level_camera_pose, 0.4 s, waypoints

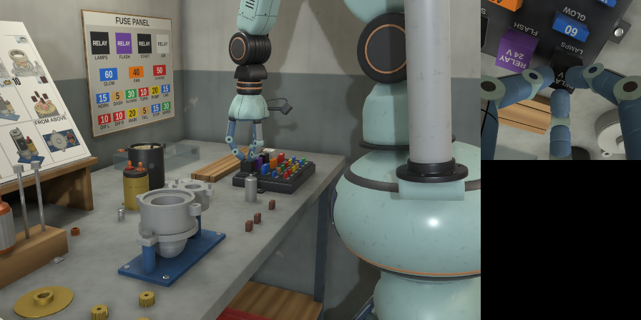R 19 255 1014, -1 100 1, -51 0 -86, 13, tips 0 -15 147, 12 6 145, -13 7 146. Base. Camera 329, 0 26 97, 100 0 0
R505564503499600501449500414013t500500500i500500500m500500500 B500500500

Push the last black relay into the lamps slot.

R505568503499600501448501414016i502503503m498502502
